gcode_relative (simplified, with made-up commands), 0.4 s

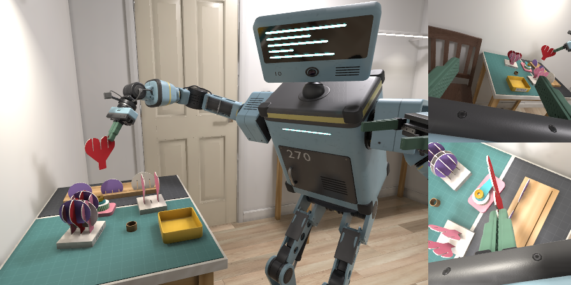R 613 -539 1033, 59 14 -80, 24 -97 1, 1. L 410 286 1117, 74 -67 -7, -66 -74 10, 110. Base. Camera 992 419 1205, -67 -71 -20, -72 69 -1

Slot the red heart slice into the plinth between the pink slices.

T1 G91 G1 X-19.5 Y41.1 Z16.2 A0.1 B-0.1 C16.1 S0.0
